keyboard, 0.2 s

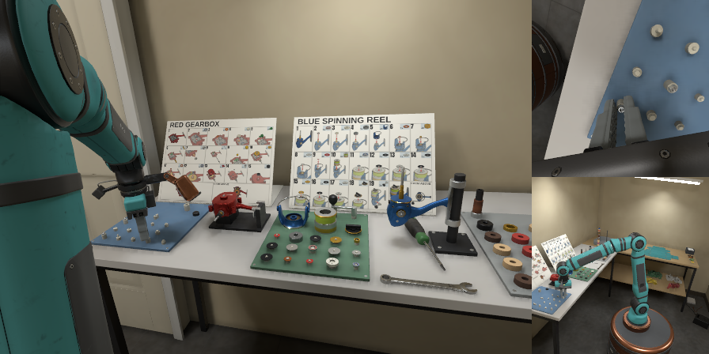R -356 403 758, 0 100 0, -34 0 94, 11. Base. Camera 430, -2 33 94, 100 7 0

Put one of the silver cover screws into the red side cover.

> x2
